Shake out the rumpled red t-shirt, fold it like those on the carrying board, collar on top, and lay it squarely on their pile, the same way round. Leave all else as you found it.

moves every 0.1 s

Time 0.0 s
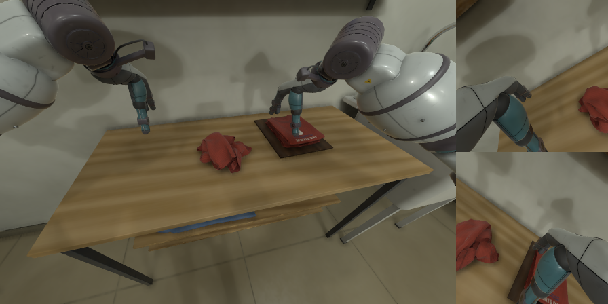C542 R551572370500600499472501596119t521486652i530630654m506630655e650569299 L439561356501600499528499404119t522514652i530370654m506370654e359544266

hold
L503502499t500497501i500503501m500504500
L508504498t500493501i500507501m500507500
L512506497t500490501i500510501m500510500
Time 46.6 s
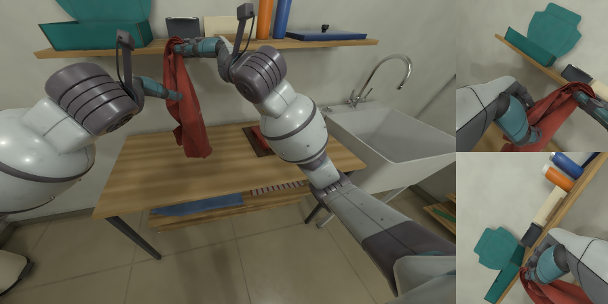C542 R470521378403500524524500597000t521545655i531563655m506564655e589610324 L456548368550546574583500444050t522477653i530406655m506406654e365582267

L503502503
hold
L500500500
hold
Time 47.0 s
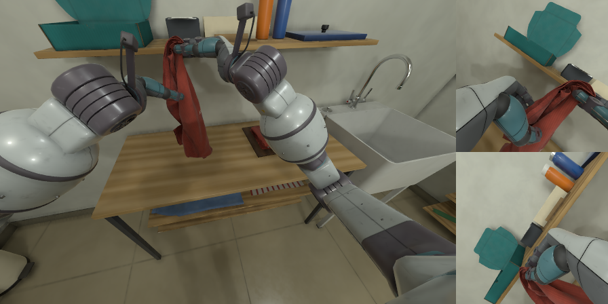C542 R470521378403500524524500597000t521545655i531563655m506564655e589610324 L456548368549545574583500445050t522477653i530406655m506406654e366582268

hold
Lt500498500i500502500m500502500
Lt500495500i500505500m500505500
hold
Lt500496500i500505500m500505500
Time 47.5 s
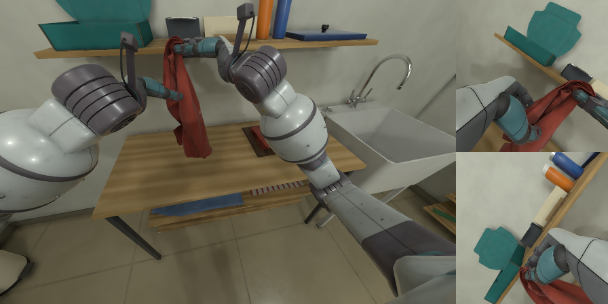C542 R470521378403500524524500597000t521545655i531563655m506564655e589610324 L456548368549545574583500445042t522473653i530411655m506410654e366582267

Lt500496500i500505500m500505500
Lt500496500i500505500m500505500
Lt500496500i500505500m500505500
Lt500496500i500505500m500505500
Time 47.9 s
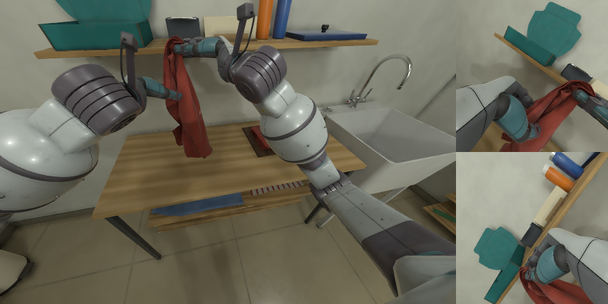C542 R470521378403500524524500597000t521545655i531563655m506564655e589610324 L456548368549545574583500445031t522469653i530417655m506417654e366582267

Lt500495500i500505500m500505500
Lt500495500i500505500m500505500
Lt499495500i500505500m500505500
Lt499495500i500505500m500505500
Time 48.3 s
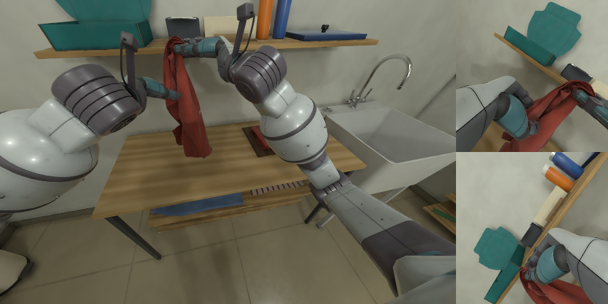C542 R470521378403500524524500597000t521545655i531563655m506564655e589610324 L456548368549545574583500445019t521463653i530424655m506424654e366582267

Lt500495500i500505500m500505500
Lt500495500i500505500m500505500
Lt500495500i500505500m500505500
Lt500495500i500505500m500505500
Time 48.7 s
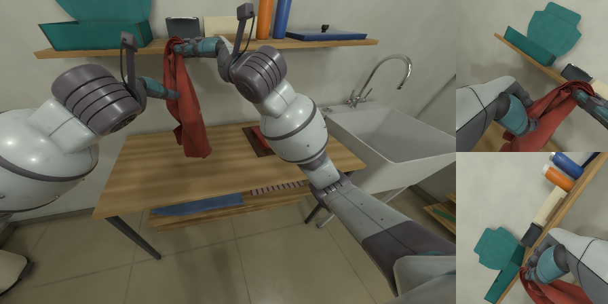C542 R470521378403500524524500597000t521545655i531563655m506564655e589610324 L456548368549545574583500445008t521457654i530429655m506429655e366582267

Lt500495500i500506500m500505500
Lt500495500i500506500m500505500
Lt500495500i500506500m500505500
Lt500494500i500506499m500505500
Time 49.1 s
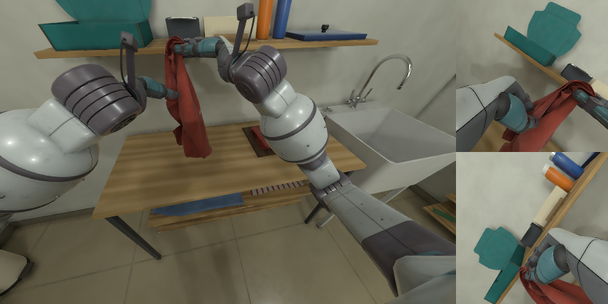C542 R470521378403500524524500597000t521545655i531563655m506564655e589610324 L456548368549545574583500445000t521453654i530434656m506435655e366582267

Lt500493499m500504499
Lt500493498i500506498m500502499
Lt501482494i499513495m500505497
Lt503472489i498520492m500508496
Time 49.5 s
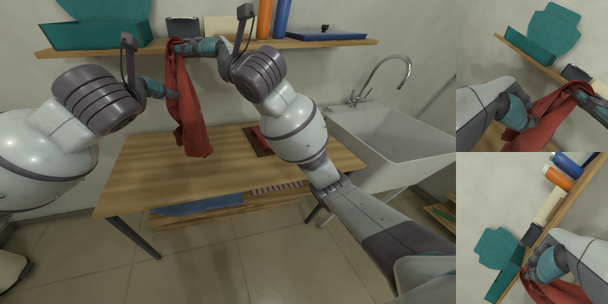C542 R470521378403500524524500597000t521545655i531563655m506564655e589610324 L456548368549545574583500445000t521453654i530435656m506437655e366582267

Lt504467486i498523490m501510495
hold
hold
hold
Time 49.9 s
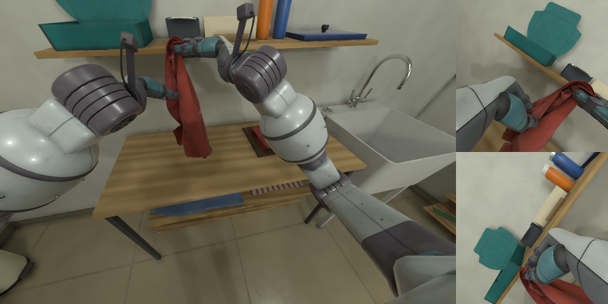C542 R470521378403500524524500597000t521545655i531563655m506564655e589610324 L456548368549545574583500445000t521452654i530436655m506438655e366582267

hold
hold
hold
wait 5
L495497499499502502500
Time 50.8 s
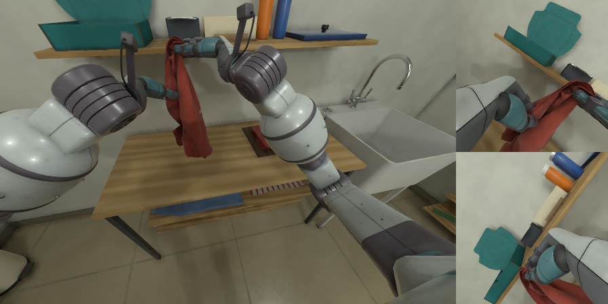C542 R470521378403500524524500597000t521545655i531563655m506564655e589610324 L456548368549545574583500445000t521452654i530436655m506438655e366582267

R500500500500499500500 L491493497498503503500
R500500500500497500500 L487489495498504504500
R501501500500497499500 L486488495498505505500e485482489
R502501500500497499500 L485487496497505506500
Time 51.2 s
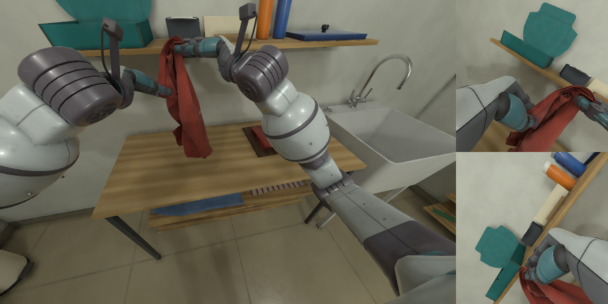C542 R471521378402501521521500598000t521545655i531563655m506564655e591609324 L451544366551551570580503440000t521452654i530436655m506438655e361577263

R501501500500497499500 L485485496497505506500
R501500500500496499500 L486483496496506506500
R501501500500496499500 L488483497496506506500
R502501500500496499500 L491482498496506507500
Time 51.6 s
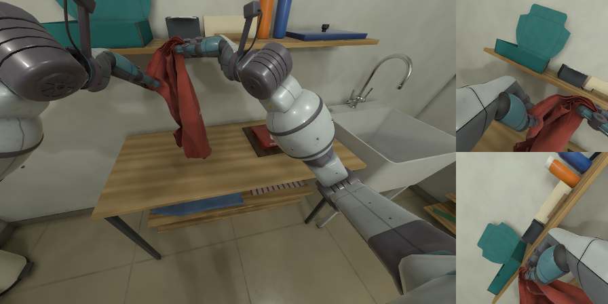C542 R471521378401502516516500599000t521545655i531563655m506564655e594607324 L446539365551558563575506434000t521452654i530436655m506438655e356568260

R502501500500496499500 L495479499497507508500e496477501
R502501500500496499500 L498478500497507510500e497475504
R502501500499496499500 L500478501498506511500e500475508
R501502500499495499500 L501477501498506512500
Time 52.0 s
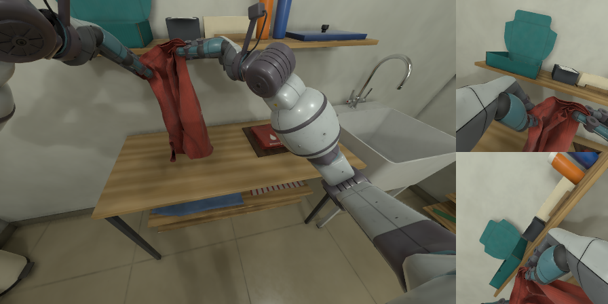C542 R472522378401504509509500600000t521545655i531563655m506564655e598605323 L444529364548569555565514426000t521452654i530436655m506438655e355559262

R501501500500495499500 L501476501498507513500
R502501500500496499500 L502476502499507513500
R502501500500496499500 L502475502499506512500
R501501500500495499500 L502475502499506512500
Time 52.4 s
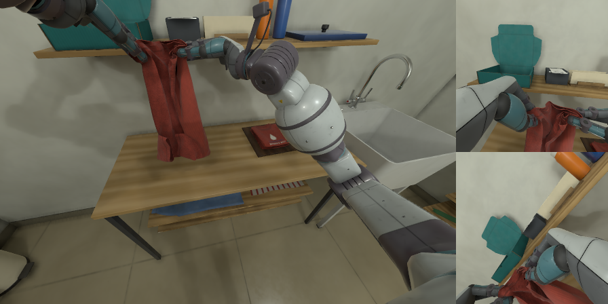C542 R472523377400505503503500600000t521545655i531563655m506564655e602603323 L444519365539578548554523419000t520452654i530436655m506438655e357548267

R501501500500496499500 L503475502499506512500
R502501500500496499500 L503475503499506511500e507474510
R502501500500496499500 L504476503498506511500e507472509
R501501500500496499500 L504477503499505511500
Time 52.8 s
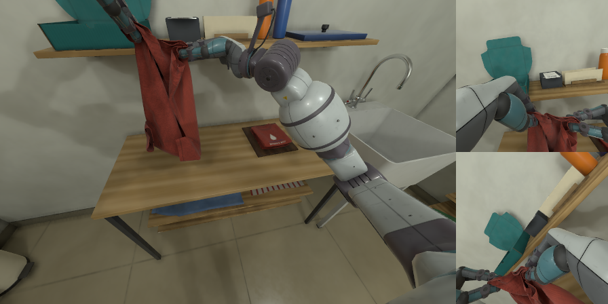C542 R473523377400507496496500600000t521545655i531563655m506564654e606600323 L445509366529586543541529414000t520452654i530436655m506438655e360537271

R501501500500497499500 L504477503499505510500
R501501500500497499500 L504479503499504509500
R501501500500497499500 L504481503499504508500
R501501500500497499500 L504483503500504507500
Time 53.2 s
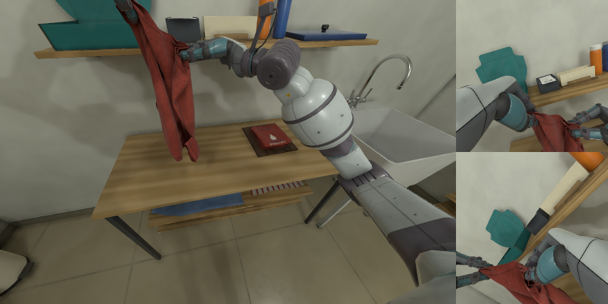C542 R473524377401508491491500600000t521545655i531563655m506564654e608598323 L447500367519590540531533411000t520451654i530436655m506438654e363528276

R500500500500498499500 L503485503500503506500
R500500500 L502491501
hold
hold
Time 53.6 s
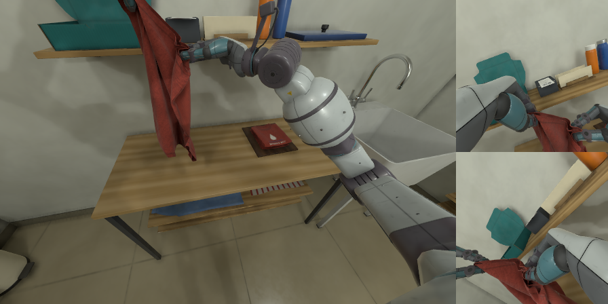C542 R473524377401509490490500599000t521545655i531563655m506564654e609597323 L447496368515591539527534410000t520451654i530436655m506438654e365524277

hold
hold
hold
hold
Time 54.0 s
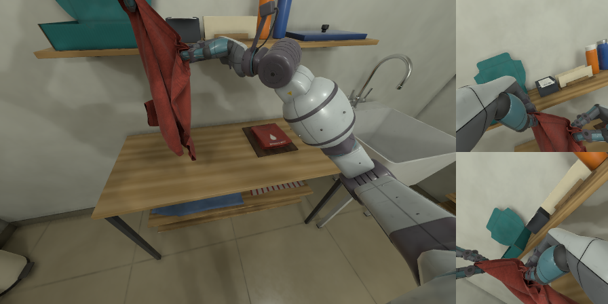C542 R473524377401509490490500599000t521545655i531563655m506564654e609597323 L447496368516591539527534410000t520451654i530436655m506438654e365524277

hold
hold
hold
hold
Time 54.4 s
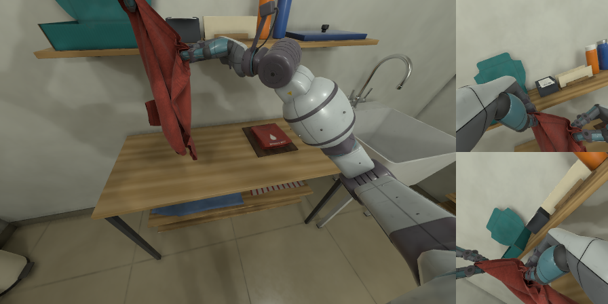C542 R473524377401509490490500599000t521545655i531563655m506564654e609597323 L447496368516591539527534410000t520451654i530436655m506438654e365524277

hold
hold
hold
hold
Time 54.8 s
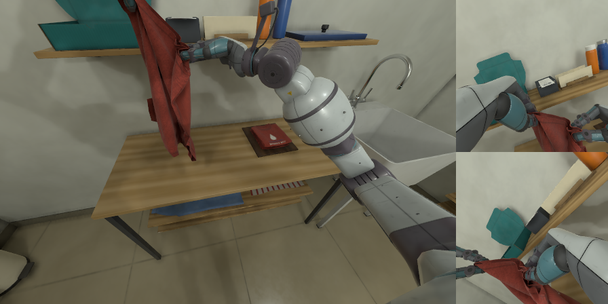C542 R473524377401509490490500599000t521545655i531563655m506564654e609597323 L447496368516591539527534410000t520451654i530436655m506438654e365525277

hold
hold
hold
hold
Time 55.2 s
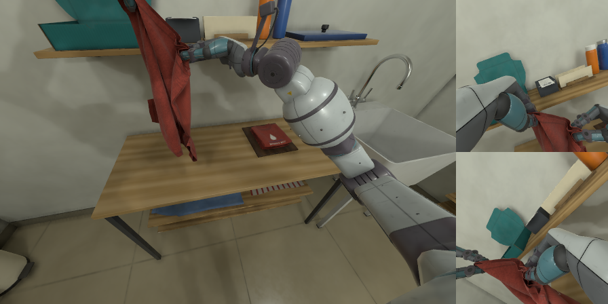C542 R473524377401509490490500599000t521545655i531563655m506564654e609598323 L447496368516591539527534410000t520451654i530436655m506438654e365525277

hold
hold
hold
hold
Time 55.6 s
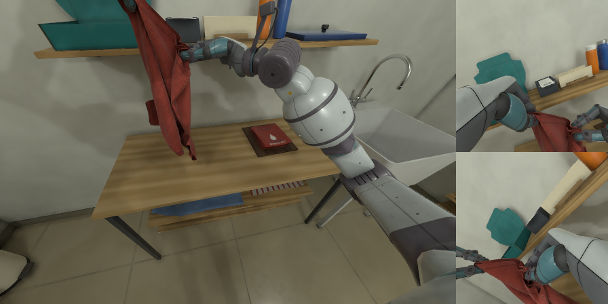C542 R473524377401509490490500599000t521545655i531563655m506564654e609598323 L447496368516591539527534410000t520451654i530436655m506438654e365525277

hold
hold
hold
hold
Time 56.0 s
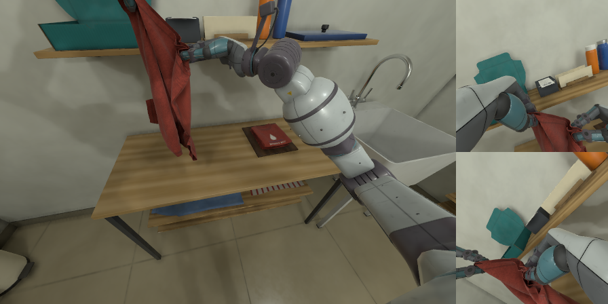C542 R473524377401509490490500599000t521545655i531563655m506564654e609598323 L447496368516591539527534410000t520451654i530436655m506438654e365525277

hold
hold
hold
Rt503529489i498485494m500495497
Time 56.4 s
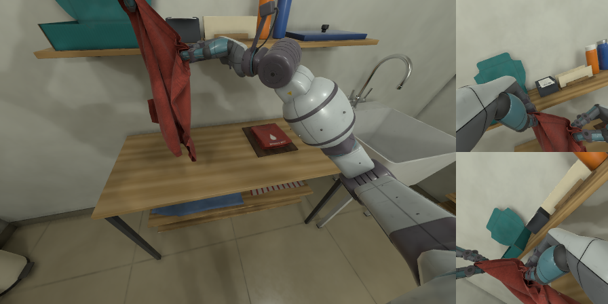C542 R473524377401509490490500599000t521545655i531563655m506564654e609598323 L447496368516591539527534410000t520451654i530436655m506438654e365525277

Rt501508495i499503499m500510499
Rt500485498i499521501m500520500
Rt500478499i499526500m500523500
Rt501474500i499523499m500517500
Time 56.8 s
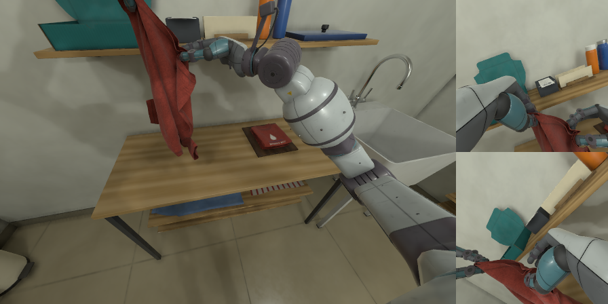C542 R473524377401509490490500599034t521530653i530585656m506585654e609597323 L447496368516591539527534410000t520451654i530436655m506438654e365524277

Rt500487500i499514498m500512500
Rt500496500i500506499
Ri500502500
hold
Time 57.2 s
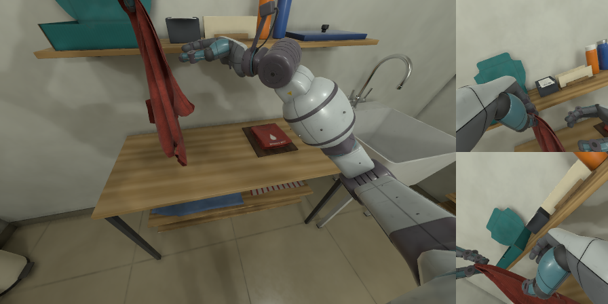C542 R473524377401509490490500599051t521522653i530593654m506593654e609597323 L447496368516591539527534410000t520451654i530436655m506438654e365525277

hold
hold
hold
hold
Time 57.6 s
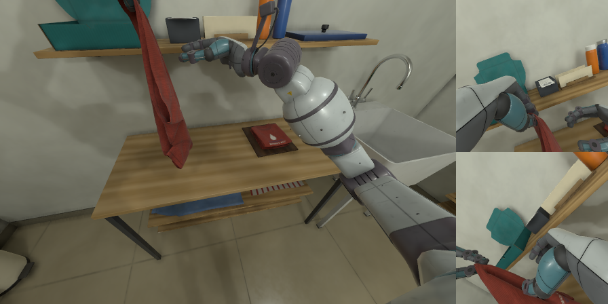C542 R473524377401509490490500599051t521522653i530593654m506594654e609597323 L447496368516591539527534410000t520451654i530436655m506438654e365525277

hold
hold
hold
R503500501
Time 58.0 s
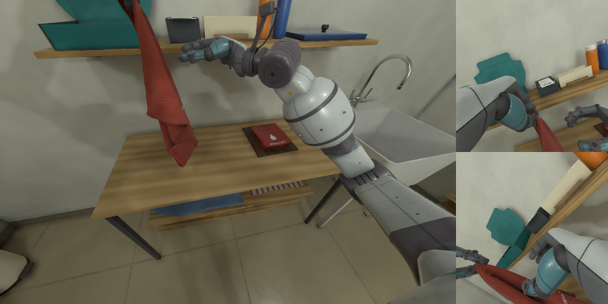C542 R473524377401509490490500599051t521522653i530593654m506594654e609597323 L447496368516591539527534410000t520451654i530436655m506438654e365524277

R507500501
R511500502
R513500502
R514500502
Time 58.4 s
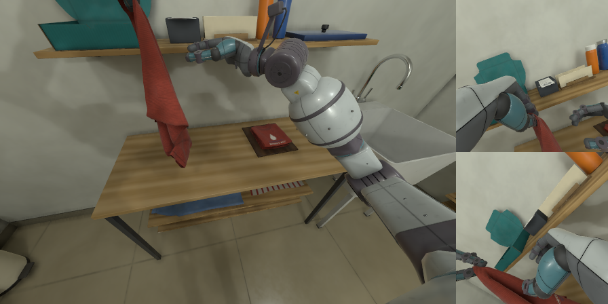C542 R478524378401509490490500599051t521522653i530593654m506594654e613597321 L447496368516591539527534410000t520451654i530436655m506438654e365525277

R514501502
R513501502
R512501501
R510501500500499499500
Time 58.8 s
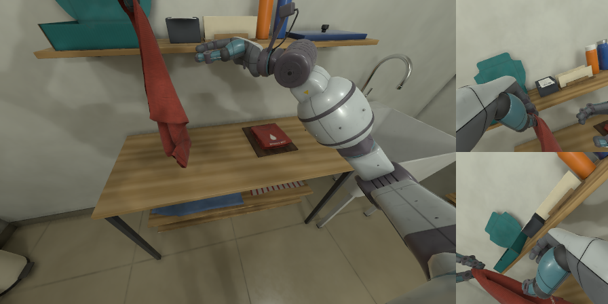C542 R484525378401509490490500599051t521522653i530593654m506594654e619595318 L447496368516591539527534410000t520451654i530436655m506438654e365525277

R508502500500499497500
R507505500501500495500
R506509499501500494500
R506513499501500494500
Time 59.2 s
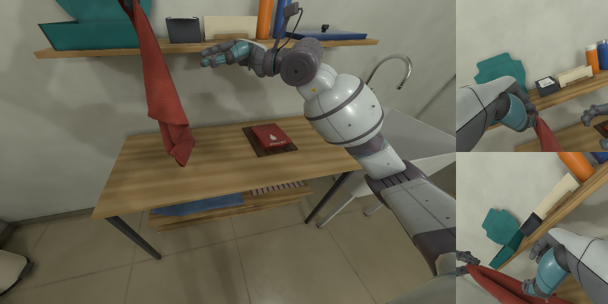C542 R487528378402516489489500599051t521522653i530593654m506594654e623592317 L447496368516591539527534410000t520451654i530436655m506438654e365525277

R506516499500500494500
R505519499500500494500
R504521499501500494500
R503523498501500494500
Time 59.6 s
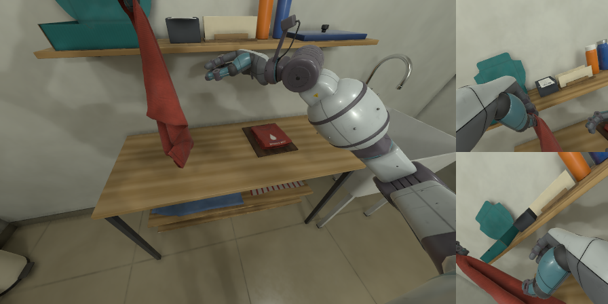C542 R489537378404525490489500599051t521522653i530593654m506594654e628591314 L447496368516591539527534410000t520451654i530436655m506438654e365525277

R502523498500500495500
R502522498500500495500
R501522498500500495500
R501520499501500496500
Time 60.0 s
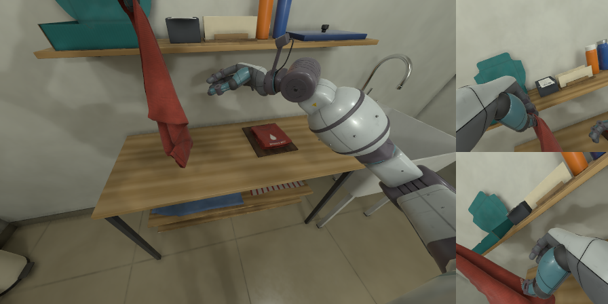C542 R490547377406532490489500599051t521522653i530593654m506594654e631592311 L447496368516591539527534410000t520451654i530436655m506438654e365525277

R501518499501500497500
R500513499500500498500
R500506499
hold
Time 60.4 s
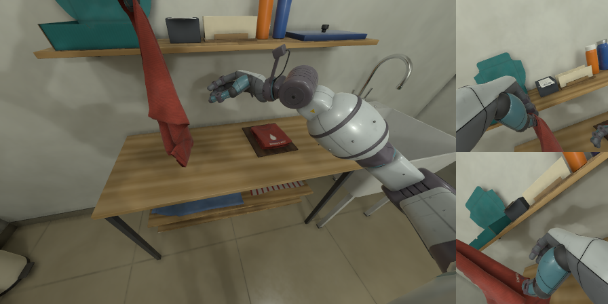C542 R490552376406534490489500599051t521522653i530593654m506594654e632593309 L447496368516591539527534410000t520451654i530436655m506438654e365524277

hold
hold
hold
hold
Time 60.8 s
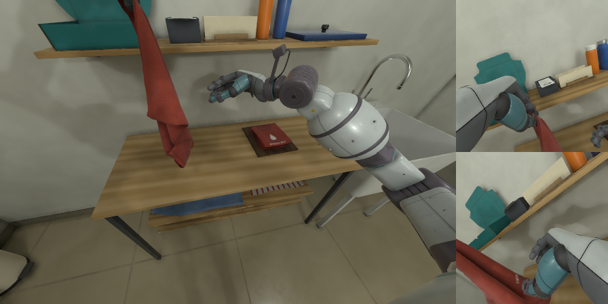C542 R490551376406534490489500599051t521522653i530593654m506594654e633593309 L447496368516591539527534410000t520451654i530436655m506438654e365525277

hold
hold
hold
hold
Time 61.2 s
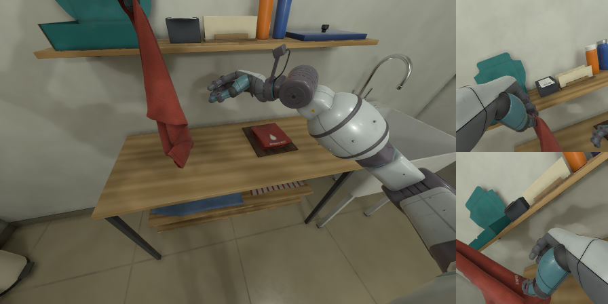C542 R490551376406534490489500599051t521522653i530593654m506594654e633592309 L447496368516591539527534410000t520451654i530436655m506438654e365525277

hold
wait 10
R501500498500502499500 L501500500500497500500
R501500496500503499500 L501500501499494499500
R501500494500504499500 L502501501499492499500
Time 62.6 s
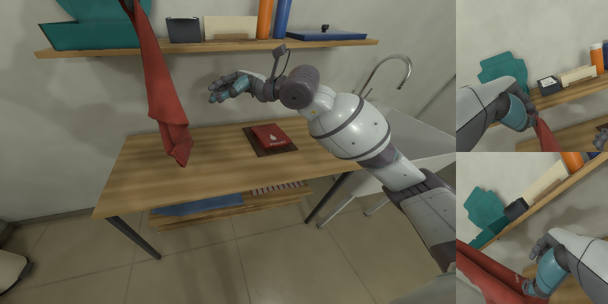C542 R491551376407535492492500600051t521522653i530593654m506594654e633593309 L447496368515591539531534411000t520451654i530436655m506438654e366524278

R501500493500505499500 L503501501499491499500
R501501492500505499500 L503501501500490499500
R501501492500505499500 L501501501500489499500
R501501492500506499500 L502502501499489499500e508488506
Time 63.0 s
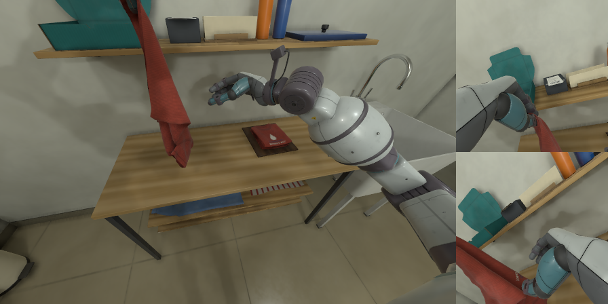C542 R491552373407536499499500600051t521522653i530593654m506594654e633594308 L448497368510591541544532416000t520451654i530436655m506438654e370521281

R500500491500506499500 L503502501499488499500e508479502
R500500491500507498500e497501503 L503501501499487499500e506474499
R500500491499507498500 L502502501499487499500e508473499
R500498491500507499500 L503499500500486499500e508471498
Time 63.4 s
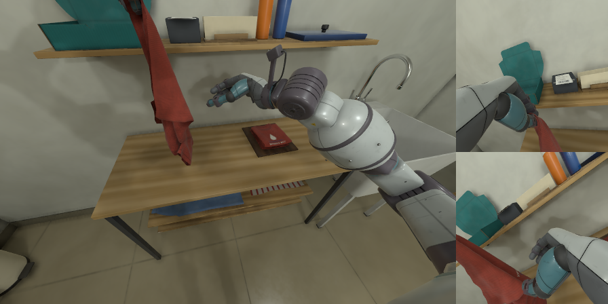C542 R491552369408538510511501599051t521522653i530593654m506594654e631595309 L449498369504591541562530427000t520451654i530436655m506438654e373511281

R499503491500507499500 L503503501499486498500e511473500
R498501492500507498500 L503501502499485498500e513471500
R498501493499508498500 L502502502499485498500e515472501
R497501493499508498500 L503502502499485498500e517473502
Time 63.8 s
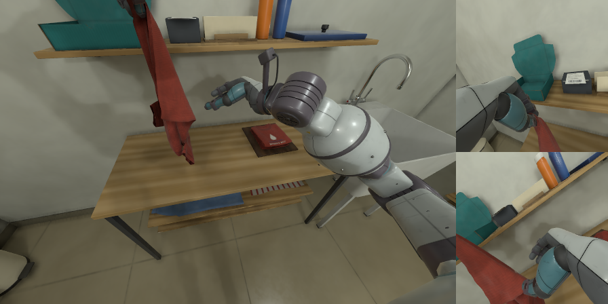C542 R491552366411540520523501597051t521522653i530593654m506594654e627597311 L450499370498592540578527443000t520451654i530436655m506438654e378499281

R497500493500508498500 L503501502499485499500e518472501
R497500495500508498500 L503502502499484499500e519466497
R497500496500508499500 L503502502499484498500e521460493
R496500497500508499500 L503501502499484498500e524458491
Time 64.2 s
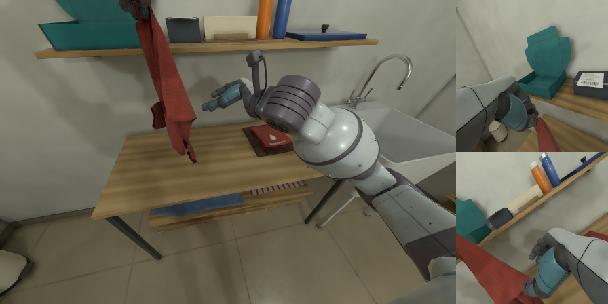C542 R490553364415542531534500594051t521522653i530593654m506594654e620599315 L451500371491592537590524463000t521451654i530436655m506438654e386485280

R495501497499508498500 L502501502499484498500e526462492
R494501497499508498500 L502501502499485498500e527465493
R494501498499509499500 L502501502499485498500e528468494
R493501498499508499500 L502501502499485498500e530472496
